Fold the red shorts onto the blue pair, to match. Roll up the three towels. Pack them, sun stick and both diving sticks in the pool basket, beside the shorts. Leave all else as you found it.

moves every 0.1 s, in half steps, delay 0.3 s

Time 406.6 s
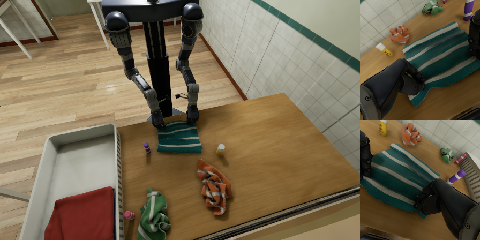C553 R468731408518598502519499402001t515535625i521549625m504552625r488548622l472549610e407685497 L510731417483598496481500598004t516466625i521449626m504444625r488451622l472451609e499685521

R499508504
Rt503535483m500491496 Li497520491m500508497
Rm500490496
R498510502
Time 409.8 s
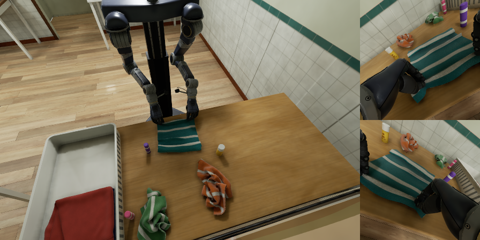C553 R465727414519598491519487403000t513540624i521544623m503554626r488547622l472549610e404681508 L510727423486598484482514597000t516461625i521447626m504447624r488453621l472451609e491680531

R496492499494490499500 L493494514496492499500
R496492499495490497500 L491492516494490499500
R496492499496492499500 L492492512496490499500
L495496507
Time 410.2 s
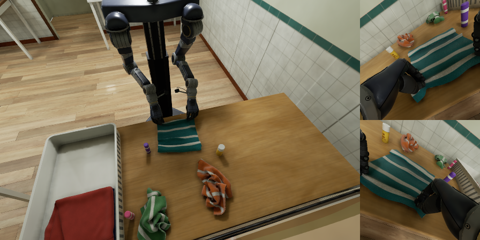C553 R465726414519598489521485403000t513540624i521544623m503554626r488547622l472549610e403681509 L510726424486597482479514597000t516461625i521447626m504447624r488453621l472451609e490679533

hold
hold
hold
hold
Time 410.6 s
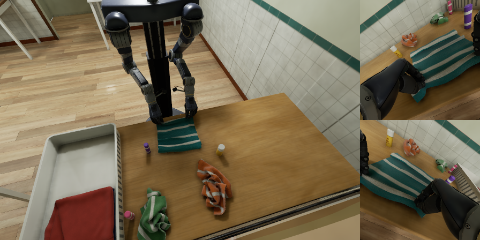C553 R464725413521597488526483405000t513540624i521544623m503554626r488547622l472549610e402681509 L508725426488597479474517595000t516461625i521447626m504447624r488453621l472451609e487677535

Le511502504
Le520504508
L500500502498500500500
hold
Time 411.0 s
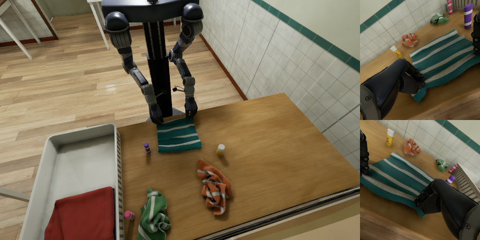C553 R465725413521597488526483405000t513540624i521544623m503554626r488547622l472549610e402681509 L508725426488597479474517595000t516461625i521447626m504447624r488453621l472451609e488677536

hold
hold
B496500500
B484500500
B468500499
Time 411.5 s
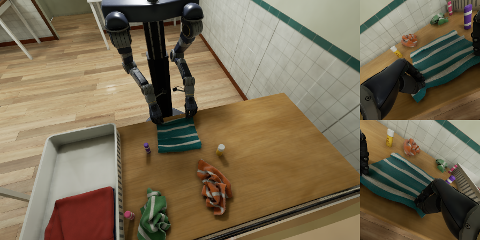C553 R465725413521597488526483405000t513540624i521544623m503554626r488547622l472549610e402681509 L508725426488597479474518595000t516461624i521447626m504447624r488453621l472451609e489677537

L498494511 B456500499
B452500499
L499498506500500500500 B455500500
B466500500
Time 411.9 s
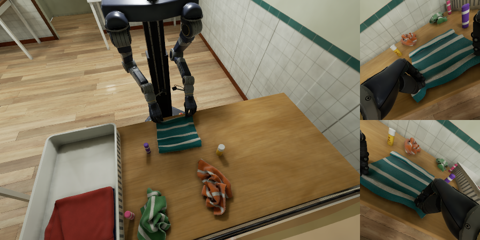C553 R462726422520597489526484405000t513540624i521544623m503554626r488547622l472549610e399680522 L506726434487597479474517595000t516461625i521447626m504447624r488453621l472451609e486677549

L504504489 B482500500
hold
hold
hold
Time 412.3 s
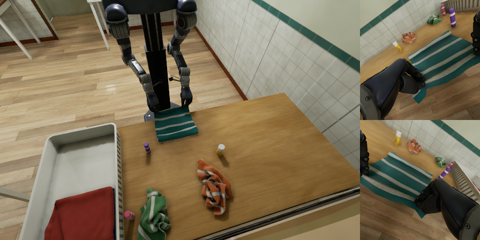C553 R457724441521597487525482405000t513540624i521544623m503554626r488547622l472549610e395681536 L500724453488597478474518595000t516461624i521447626m504447624r488453621l472451609e482677563

hold
hold
hold
hold
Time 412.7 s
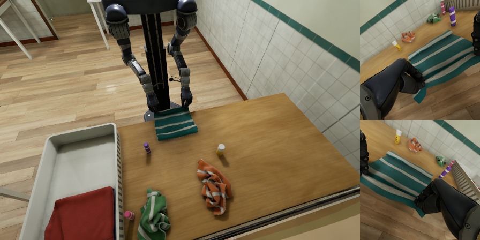C553 R457725439520597488525483405000t513540624i521544623m503554626r488547622l472549610e395681535 L501725451487597480474517595000t516461625i521447626m504447624r488453621l472451609e482677562

hold
R503476485498500498500 L503476485498500500500
R507450474 L507450474496500499500
R509442467496498499500 L510442469
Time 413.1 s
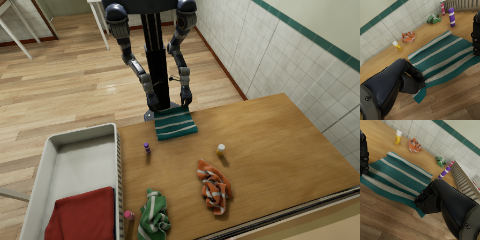C553 R457725440521597488525483405000t513540624i521544623m503554626r488547622l472549610e395681535 L501725452488597479474517595000t516461624i521447626m504447624r488453621l472451609e482677563

R509444467496498499500 L509446467496500499500
R509444465496500499500 L509446465495500497500
R508446463496500499500 L508444463495500497500
R508446463495500497500 L508446463494500499500
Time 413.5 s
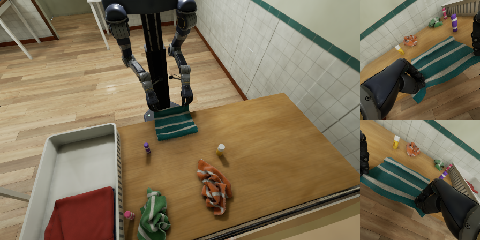C553 R459715434522597486526480406000t513540624i521544623m503554626r488547622l472549610e397683529 L502715446488597477474519595000t516461624i521447626m504447624r488453621l472451609e486681557

R508446463493500497500 L508446463494500499500
R508448461494500499500 L508448461494500499500t503469485
R510450461496500499500 L510450461494500499500
R510452459496500499500 L510454459494500499500
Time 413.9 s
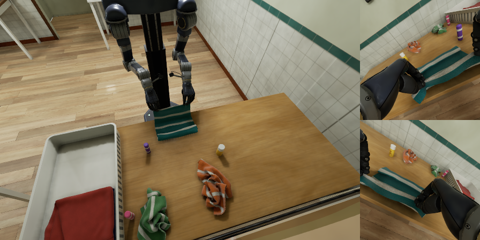C553 R461703425523596482526476406000t513540624i521544623m503554626r488547622l472549610e400686519 L504703437490596473474524594000t516461624i521447626m504447624r488453621l472451609e496686548

R511454457494500499500 L511456457496500499500
R512456452493500497500 L512454452496500499500
R512456450495500497500 L512454450494500499500
R511458448496500499500 L512458450494500499500
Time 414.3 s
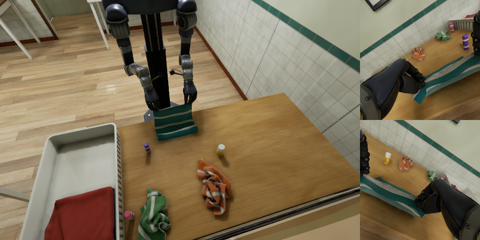C553 R463692416524595479526473407000t513540624i521544623m503554626r488547622l472549610e404688506 L507693428490595469474528593000t516461624i521447626m504447624r488453621l472451609e510688535

R513462448494500499500 L515462448495500497500
R513470448 L515468446495500497500e551478442
R515478446495500497500 L515478446494500499500e540478450
R514488444493500497500 L517490445494500499500
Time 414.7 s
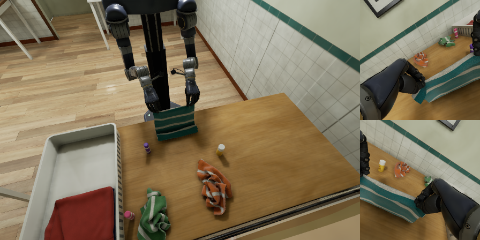C553 R466683404525594475525469408000t513540624i521544623m503554626r488547622l472549610e409687492 L510683416491594466475531592000t516460624i521447626m504447624r488453621l472451609e524685520

R514498442494500499500 L514498444494500499500
R516504441496500499500 L516504441494500499500
R514508444495500497500 L516508443496500499500
R507506466 L509504465496500499500
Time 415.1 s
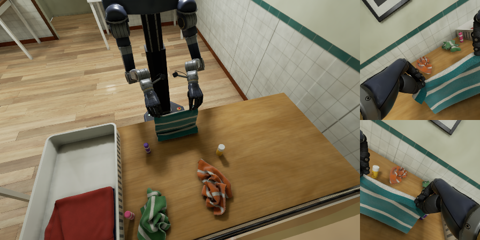C553 R470680391526592472525465410000t513541624i521544623m503554626r488547622l472549610e412684481 L513680403492592463475535590000t516460624i522447627m504447625r488453621l472451609e531680510

hold
R499498504498502500500 L499498504
hold
hold
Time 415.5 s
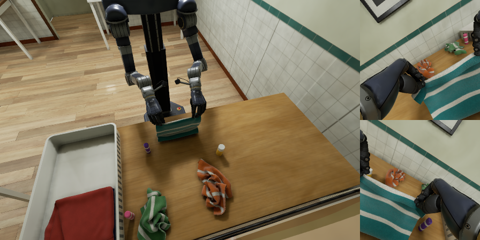C553 R472681380527592470525463410000t513541624i521544623m503554626r488547622l472549610e413682476 L516681392493591460475537590000t516460624i522447627m504447625r488453621l472451609e533678506

hold
hold
hold
hold
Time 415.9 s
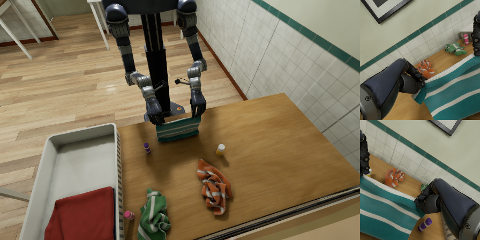C553 R472681381526591469524463410000t513541624i521544623m503554626r488547622l472549610e413682477 L516681393493591460475538589000t516460624i522447627m504447625r488453621l472451609e532678506

hold
R498498502
hold
hold
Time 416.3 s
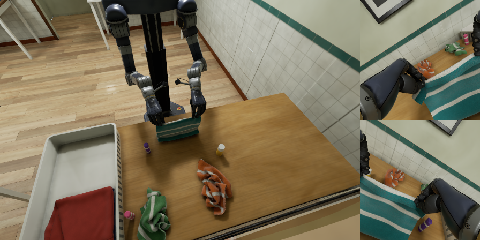C553 R472681381526591469524463410000t513541624i521544623m503554626r488547622l472549610e413682477 L516681393493591460475538589000t516460624i522447627m504447625r488453621l472451609e532678506

R503518485 L503518485
R509536467498498498500 L507536468498500498500
R510544461496498499500 L510544461
R508542463496500499500 L511544465496500499500
R508542470496500499500 L510542469
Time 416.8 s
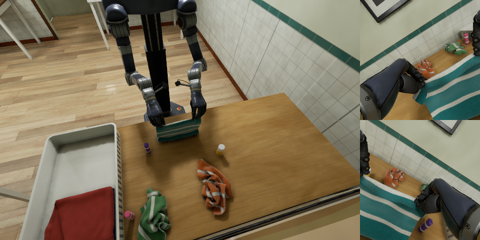C553 R474685377527591469525462411000t513541624i521544623m503554626r488547622l472549610e413681476 L517685389493591459475538589000t516460624i522447627m504447625r488453621l472451609e532677505

R507542474496500499500 L509542474496500499500
R507542476t506531485 L507542476
R507544476498500498500 L505544476498500498500
R505544476 L505544476e502490483
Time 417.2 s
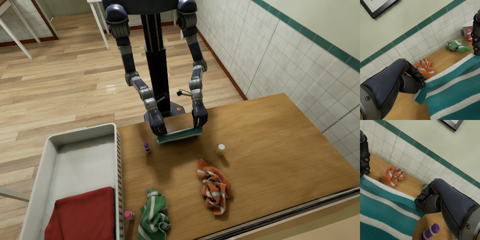C553 R476695369527590466525460412000t513541624i521544623m503554626r488547622l472549610e414680474 L519695381494590457476540588000t516460624i522447627m504447625r488453621l472451609e532676502

R506544478t506532485i498487493m502488494 L506544478
R506542480498500500500 L506542482498500500500
R504538483m501488494 L506538482
R503536485 L504536483
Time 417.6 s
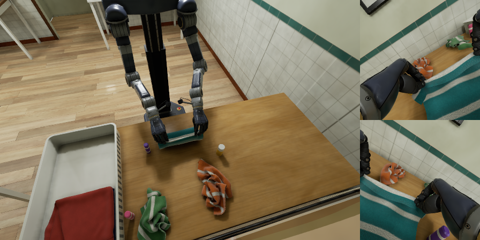C553 R477705363528590466525459412000t513541624i521545624m504554626r488547622l472549610e416679471 L521706375494590457476541588000t516460624i522447627m504447625r488453621l472451609e532675498

R502532483 L503534485
R504532483 L505532485
R505530485 L505530485
R503530487 L505528485
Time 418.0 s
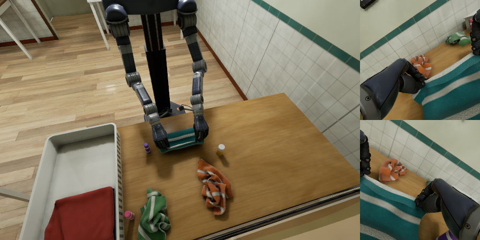C553 R478714359528590465525459412000t513541624i521546624m503555627r488547622l472549610e417677467 L522714371494590456476541588000t516460624i522447627m504447625r488453621l472451609e530673495

R503528485 L505526487
R503526485 L503526487
R501524487502500500500 L505524487502500500500
R502522489 L506522489
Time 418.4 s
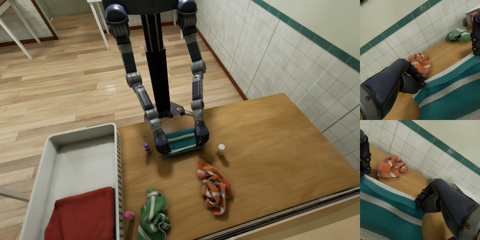C553 R480721355528590465525458413000t513541624i520546624m503555627r488547622l472549610e420673463 L523721367494590456476541588000t516460624i522447627m504447625r488453621l472451609e527670489

R502518491 L502518491
R502510498 L500512498
hold
hold
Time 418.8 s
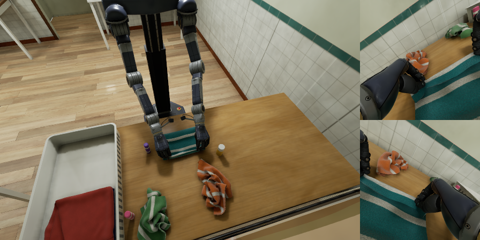C553 R481727352528590466525459412000t513541624i520546624m503555627r488547622l472549610e423668458 L524727364494590457476541588000t516460624i522447627m504447625r488453621l472451609e523667483

hold
R498500502
L501496504
hold
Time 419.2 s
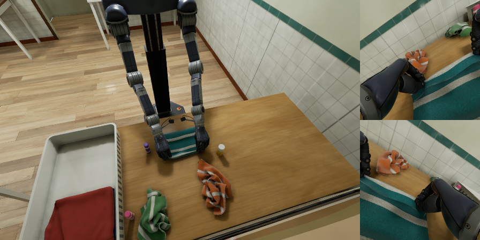C553 R481727352528590466525459412000t512541624i520546624m503555627r488547622l472549610e424668457 L524728364494590457476541588000t516460624i522447627m504447625r488453621l472451609e522666483

hold
hold
R500498500509502502500t505525488i499490495m502491495r499504501l499504501 L496494499507500503500t502474488i498517493m500504498r499496501l499497502
R502496498515502505500t503503497i501514503m501508499r498518502l496515503 L497494495515500505500t500498497i500495500m500488501r499485503l497485504
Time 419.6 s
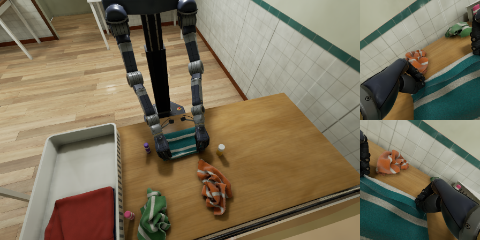C553 R481727352528590466525459412000t512542624i520546624m503555627r488547622l472549610e424668457 L524727364494590457476541588000t516460624i522447627m504447625r488453621l472451609e523667483

R503494495518502506500t502476501i502533503m501522500r499536502l498532502 L503494493517498504500t499526501i500474500m500472501r498470502l500474503
R503492493518500506500t502464501i501535502m500526500r500531500l502532499 L503492493517498504500t499534501i499470499m500469501r500463499l503472500
R503486493517500504500t501465501i499528499m500521499r502517498l504523497 L499486494518500506500t499533501r501475498l503476497
R500484498515500503500t500482499i498522496m500517498r502508498l503511497 L498482498515500505500t500516499i500487498m500489499l501486497
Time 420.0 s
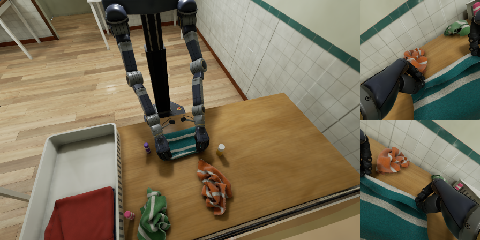C553 R481727351524594474525468408008t514539623i521559627m504565626r486566624l469565613e425664453 L524727363492593465475532591012t516463623i522439627m504435626r486437624l469435613e527659478

R500484502509500502500i499510498m500508499r501506498l501506498 L495484505509500504500t500505499i500494499r501497499l500492498
R499484506504500501500t500499500i500502500m500502500r500505499 L497484507505500503500
R499482506504500501500i501496501 L497484507504500501500i500499500
R497482507504500501500 L498482509504500501500
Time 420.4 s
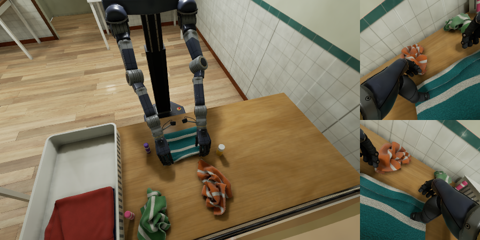C553 R481725349522596485526479406070t515506624i520592624m504590625r488586622l473588610e428656448 L524725361489596475474521594067t515495624i521413625m504412625r487412622l472412610e525653472

R497482507504500501500e492494493 L498482509504500501500
L498488509
hold
hold
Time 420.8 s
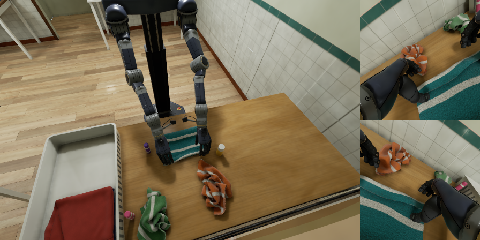C553 R481722350521597488526483405068t515506625i521588625m504588626r487588622l473589609e426657448 L524722362488597479474518595068t515495624i521412625m504411625r488412622l472410609e527652473

hold
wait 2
R497494507 L495496507
R498494509
hold
